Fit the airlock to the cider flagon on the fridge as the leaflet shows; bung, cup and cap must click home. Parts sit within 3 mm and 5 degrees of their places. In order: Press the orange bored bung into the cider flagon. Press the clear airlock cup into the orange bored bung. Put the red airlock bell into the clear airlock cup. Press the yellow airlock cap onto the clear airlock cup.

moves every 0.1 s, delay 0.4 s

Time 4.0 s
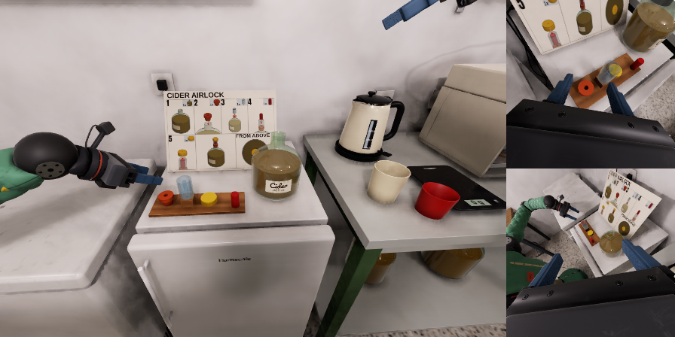C533 R559495370422560518529509595110e668561321 L430582372550563560577500436064e308575262

hold
hold
hold
R500499499
Le500494503
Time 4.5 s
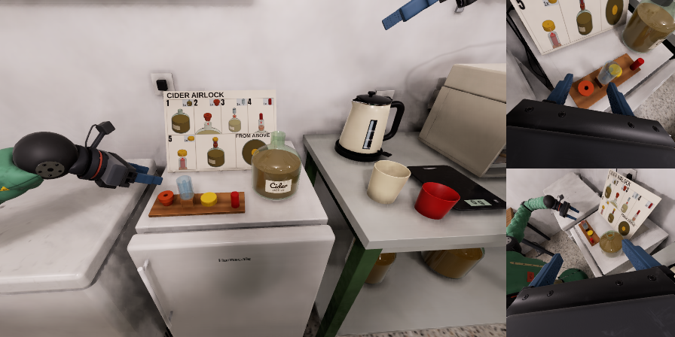C533 R559495370422560518529509595110e668561321 L430582372550563560577500436064e308575262

Le499488502
Le499487502
Le499490502
Le499490502
Le500490503
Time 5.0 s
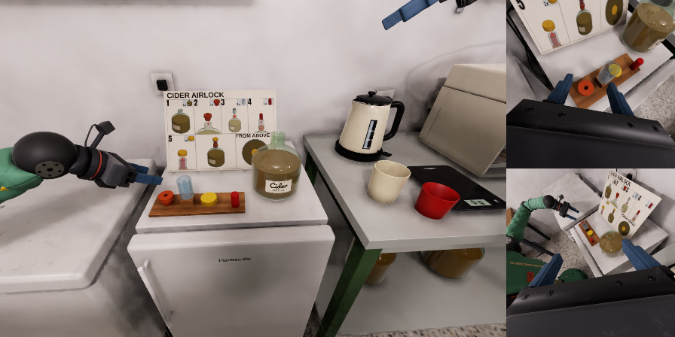C533 R559495370422560518529509595110e668561321 L430582372550563560577500436064e308574262

Le500491503
Le500492503
Le500492503
Le500491503
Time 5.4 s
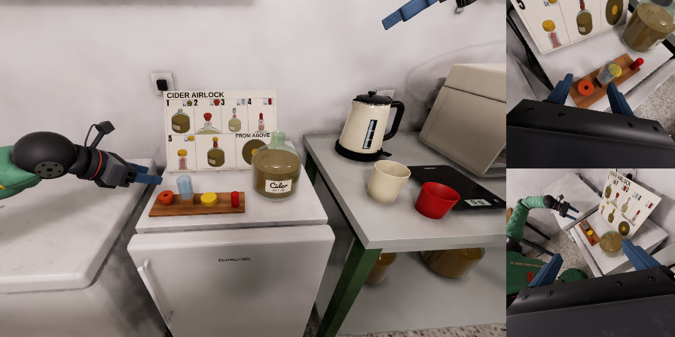C533 R559495370422560518529509595110e668561321 L430582372549563560577500436064e307568261

Le500491503
hold
L500498499
hold
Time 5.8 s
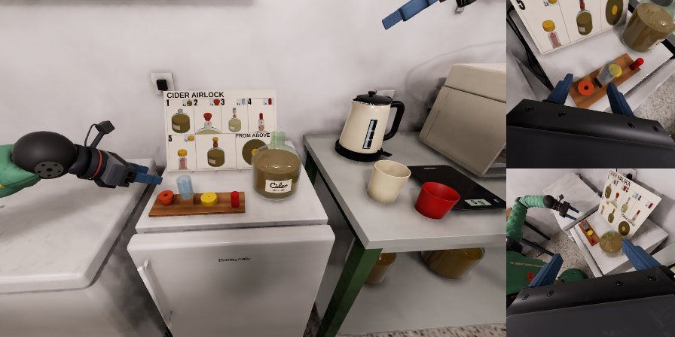C533 R559495370422560518529509595110e668561321 L430582372549563560577500436064e306563260

hold
L500501499
L502510501
L504521504e503506510
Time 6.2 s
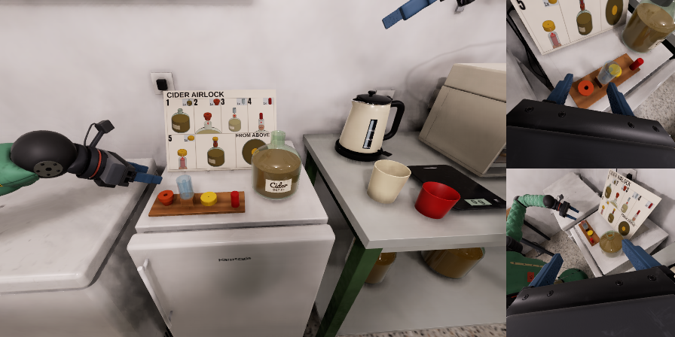C533 R559495370422560518529509595110e668561321 L430581372550563560577500436064e306561260

L506529506e504507513
L506532507
L505529506
L504524505
L504518503
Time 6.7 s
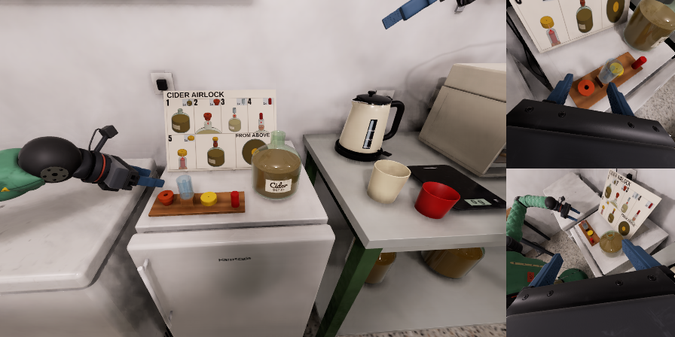C533 R559495370422560518529509595110e668561321 L431586373550563560577500436064e306562261

L502512501
L501506500
hold
hold
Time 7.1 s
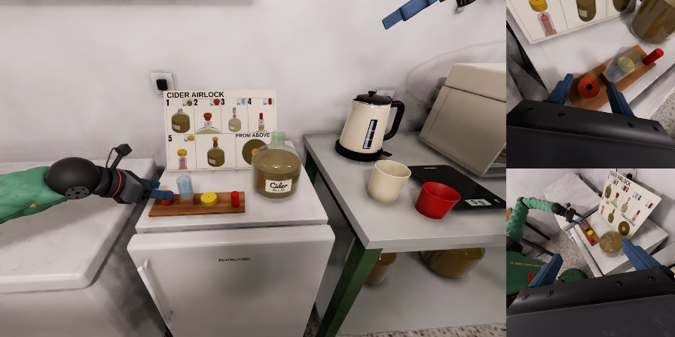C533 R559495370422560518529509595110e668561321 L433599376550563560577500436064e307566264

hold
L500498499500500500460
L500498499500500500460
L500498499500500500460
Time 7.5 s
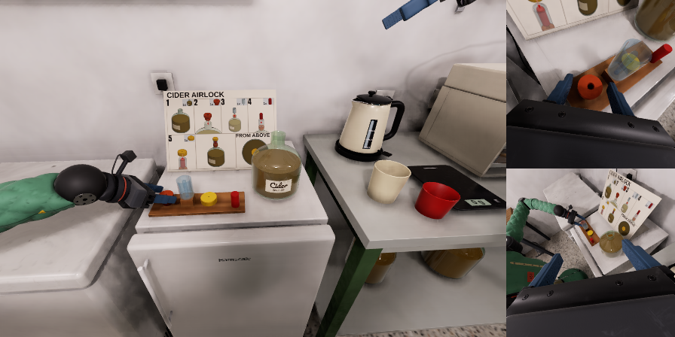C533 R559495370422560518529509595110e668561321 L434603377550563560577500436064e308567266

L500499499500500500460
L500499499500500500490
L500499499500500500490
L500492499500500500490
L500481499500500500490
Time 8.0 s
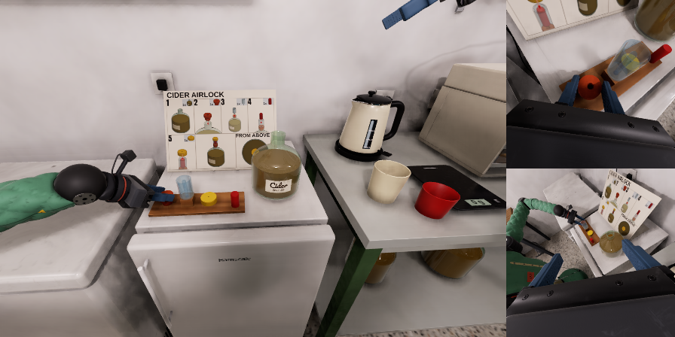C533 R559495370422560518529509595110e668561321 L434602377550563560577500436040e308567266

L501467499500500500490
L503455500
L505448500e503487514
L509443501500499500500e506485521
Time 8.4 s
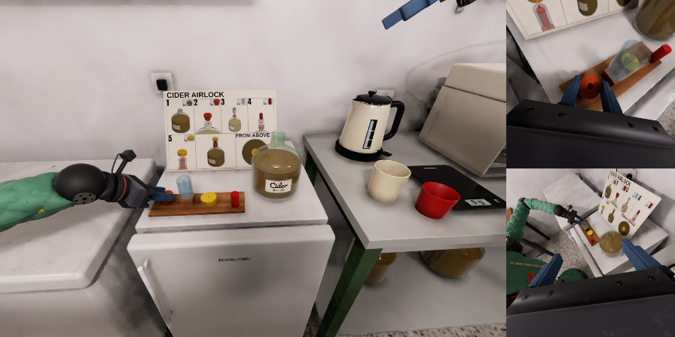C533 R559495370422560518529509595110e668561321 L434602377550563559577500436037e308567266

L514444502500498500500e508488528
L519446504500498500500e511488535
L527452505500498500500
L536456507501498500500
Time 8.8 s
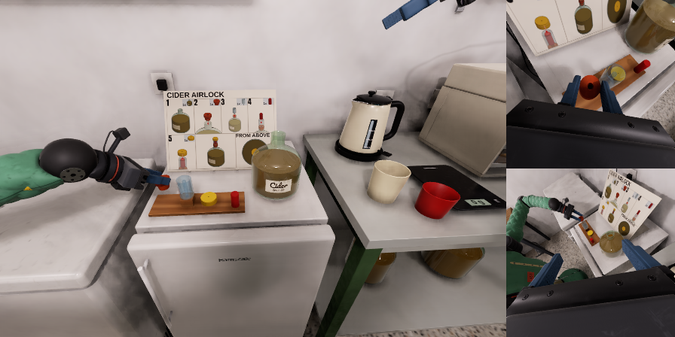C533 R559495370422560518529509595110e668561321 L435585377549563559577500436037e308563268

L543468509501498500500
L550479510500498500500e532491561
L554488511500497500500e537492562
L556493511e542494561
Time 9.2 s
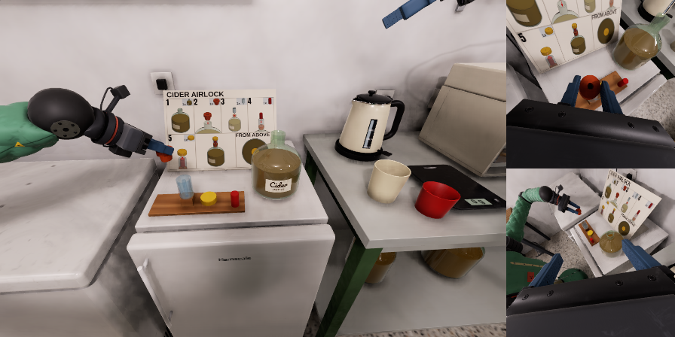C533 R559495370422560518529509595110e668561321 L443562379548564561579500438037e312556281

L555496511501498500500e544498557
L555495510501498500500e546497554
L552495510501498500500e545496548
L549496509500498500500e545495543
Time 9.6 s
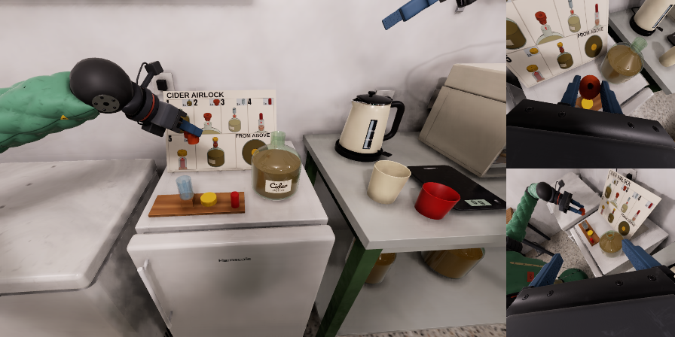C533 R559495370422560518529509595110e668561320 L463554384546564562581500441037e325552306

L540497507e537498533
L532496505e530499525
L519497503e521502516
L508498500e508501507
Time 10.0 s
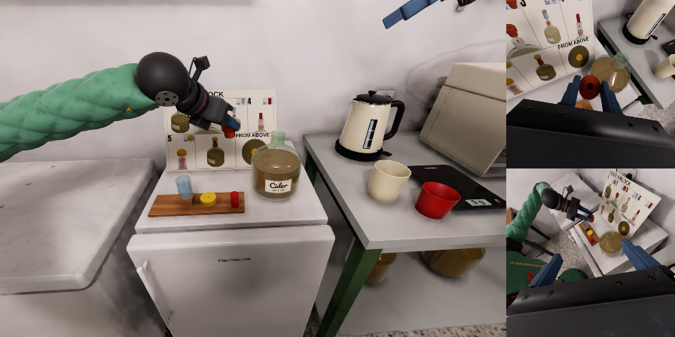C533 R559495369422560517529510595110e668561320 L486552389544564564582500443037e343549328

Le502502502
hold
hold
hold
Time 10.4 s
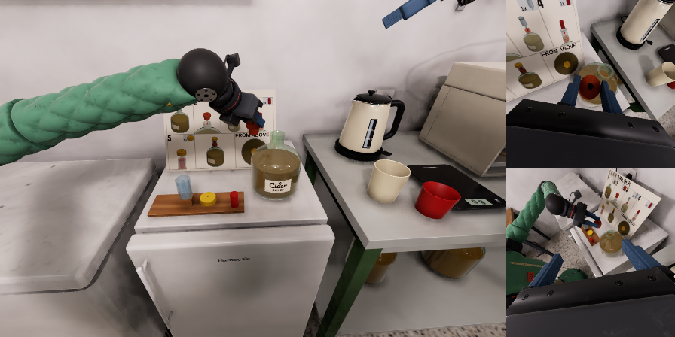C533 R559495369422560518529509595110e667561320 L500551392543564564583500444037e356547339

L510498505
L521498510501500499500
L528499513
L528499514
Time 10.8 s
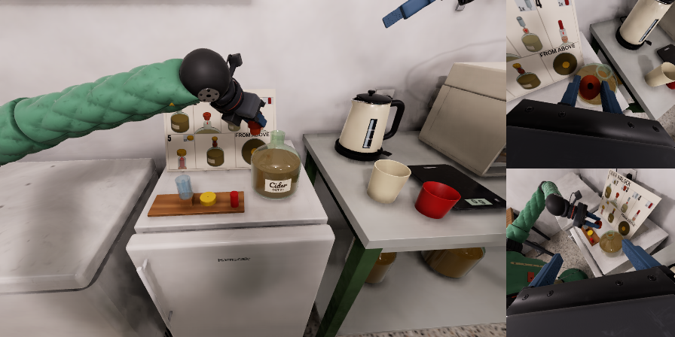C533 R559495369422560518529509595110e667561321 L500551392543564564583500444037e356547339

L523500511
L517501508e519501511
L510502504
L505503502
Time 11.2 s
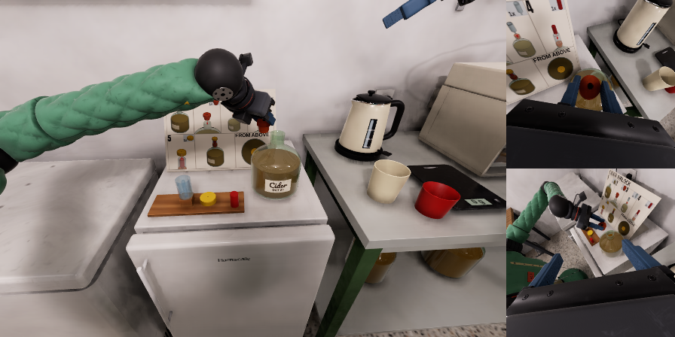C533 R559495369422560518529509595110e667561320 L508551396543563564583500444037e363547344

L502506500
L500507499
L499508498500500500490
L499508498500500500490
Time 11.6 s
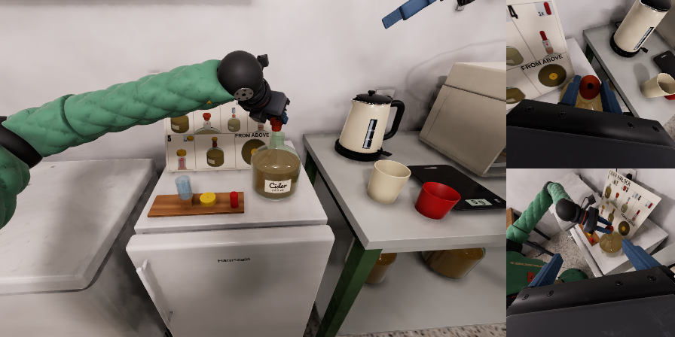C533 R559495369422560518529509595110e667561320 L516552400543563564583500444037e371547348

L499505499500500500490
L499501500500500500490
hold
hold
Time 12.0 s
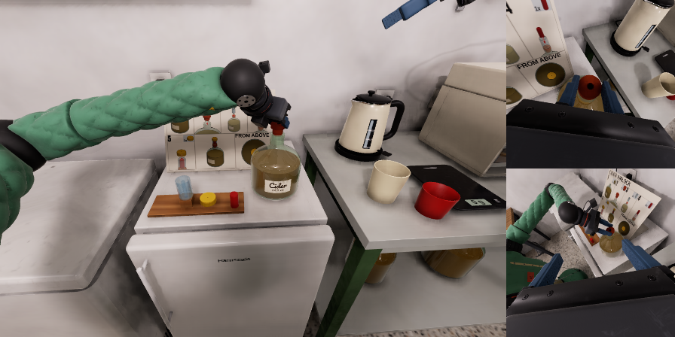C533 R559495369422560518529509595110e667561320 L517556400543563564583500444041e371549349

hold
hold
L499505499
L499510499
L499511499
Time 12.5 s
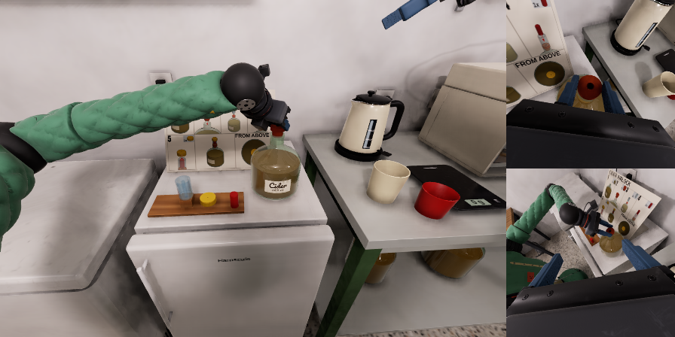C533 R559495369422560518529509595110e667561320 L517557400543563564583500444043e371550349

L500509500499500501500
L500511500
L500512500
L500509500498500501500
hold
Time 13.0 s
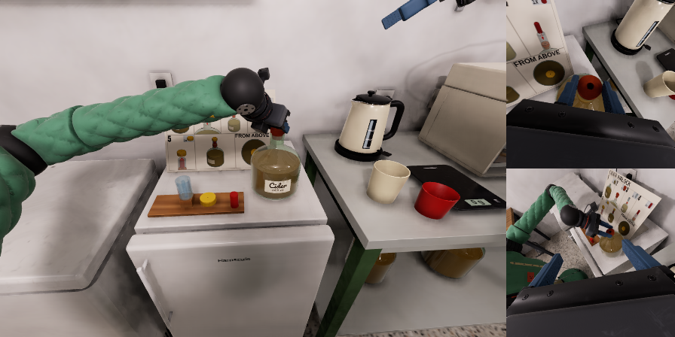C533 R559495369422560518529509595110e667561321 L517559400544562565583500444043e371552349

hold
L500504500499500501500
L500500500499500500500
L499497500500500500500
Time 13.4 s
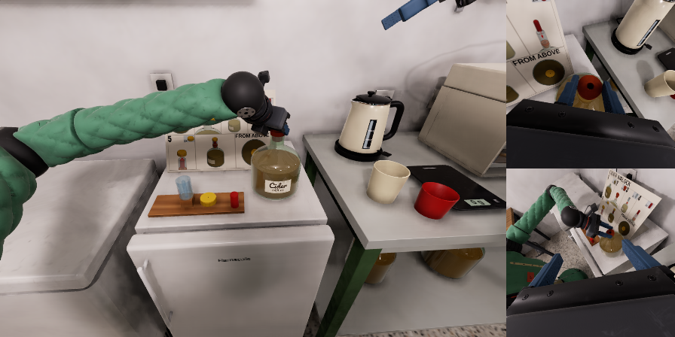C533 R559495369422560518529509595110e667561321 L517560401543562565583500444043e371553349

L499496500
hold
hold
hold
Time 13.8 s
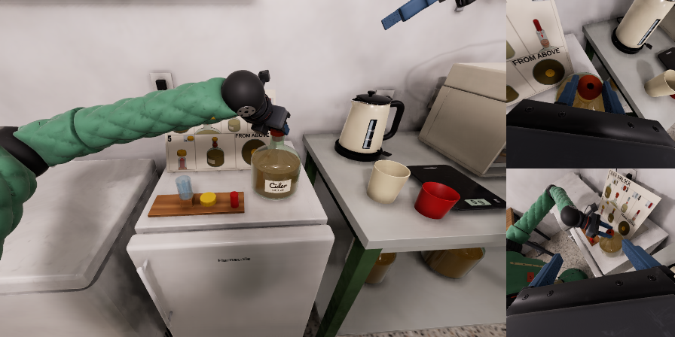C533 R559495370422560517529510595110e667561321 L517560400543563564583500444043e371552349

hold
L499498498500500500500
hold
hold
hold
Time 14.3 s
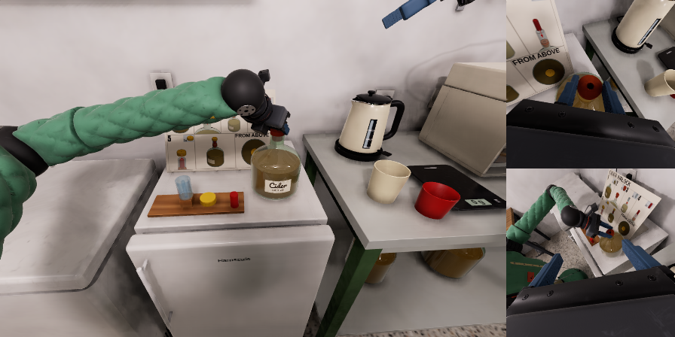C533 R559495369422560518529509595110e667561320 L517560400543563564583500444043e371552349

L499498499500500500517
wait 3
L497496496
L493486490501500499500
L484480483
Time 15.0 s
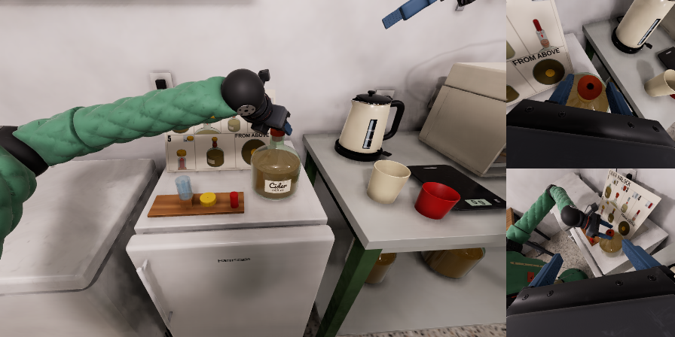C533 R559495369422560518529509595110e667561320 L517560400543563564583500444060e371552349

L472483478501499500500
L461492478500498500500e466499479
L452503483
L448511488500498500500
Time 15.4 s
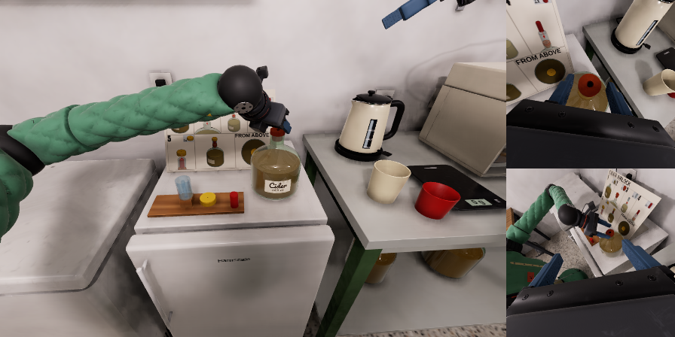C533 R559495369422560517529510595110e667561320 L515557397544563565583500444060e370551348

L448516491500498500500
L449518490500497500500e458514462
L450519486e460512459
L451519482499498500500e460513456
